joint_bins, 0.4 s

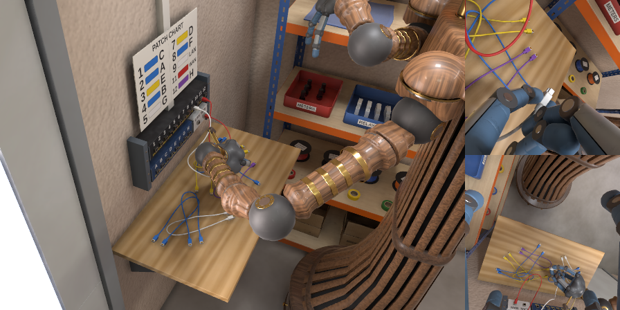R joints -72 104 57 136 -132 -113 -138, 355 -165 592, -19 15 -97, 43 90 5, 195, tips 0 -110 179, 109 0 179, 0 109 179, -109 0 179. L joints 55 73 -111 100 -60 50 -70, 589 76 177, -16 -75 -64, -2 -65 76, 0, tips 0 -21 146, 13 0 180, 0 25 104, -13 0 180. Torso joints 479. Base. Camera 266 1226 1254, 22 -72 -66, -94 -34 5

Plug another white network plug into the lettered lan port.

128 128 128 128 128 128 128 255 128 128 128 128 128 128 128 128 128 128 128 128 146 121 126 135 141 109 159 0 128 128 128 128 128 128 128 128 128 128 128 128 128 128 128 128
